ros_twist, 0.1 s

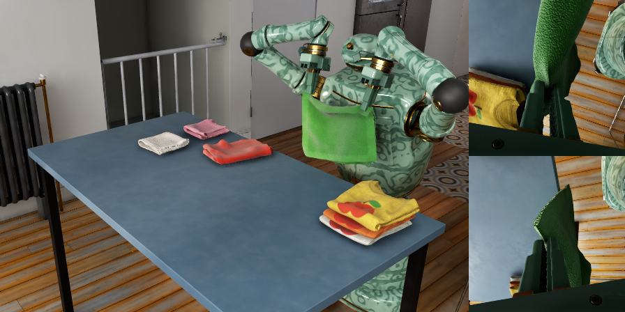R 334 -115 1057, 25 10 -96, -97 1 -25, 3. L 332 114 1056, 26 -11 -96, -96 1 -26, 8. Base. Camera 1642 1023 1553, -59 -70 -40, -76 65 0

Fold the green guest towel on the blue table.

right_twist: {linear: {x: -0.006, y: -0.005, z: -0.056}, angular: {x: 0.00, y: 0.00, z: 0.00}}
right_gripper: {position: 0.000}
left_twist: {linear: {x: -0.007, y: -0.005, z: -0.066}, angular: {x: 0.00, y: 0.00, z: 0.00}}
left_gripper: {position: 0.005}
cmd_vel: {linear: {x: 0.000, y: 0.000}, angular: {z: 0.00}}
